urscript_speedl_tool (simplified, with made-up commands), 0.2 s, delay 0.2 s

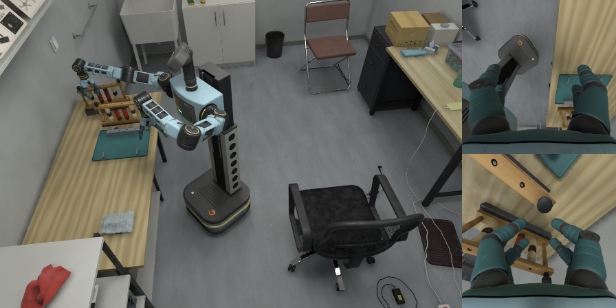R -986 1249 1726, -1 100 1, -72 0 -70, 36, tips 19 -26 131, 19 26 131, -19 26 132, -19 -26 131. L -464 1135 1203, 0 100 0, -100 0 -8, 112, tips 19 66 131, 19 -66 131, -19 -66 131, -19 66 131. Base. Camera 2262, -4 74 68, 100 5 0

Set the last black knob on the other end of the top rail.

right: speedl(in_tool([0.023, 0.003, 0.005, -0.01, -0.02, -0.72]), a=5)
right: rq_move(172)
right: set_thumb([0.000, 0.000, 0.000])
right: set_index([0.000, 0.000, 0.000])
right: set_middle([0.000, 0.000, 0.000])
right: set_ring([0.000, 0.000, 0.000])
left: speedl(in_tool([0.000, 0.000, 0.000, 0.00, 0.00, 0.00]), a=5)
left: rq_move(0)
left: set_thumb([0.000, 0.000, 0.000])
left: set_index([0.000, 0.000, 0.000])
left: set_middle([0.000, 0.000, 0.000])
left: set_ring([0.000, 0.000, 0.000])
set_base([0.000, 0.000, 0.00])
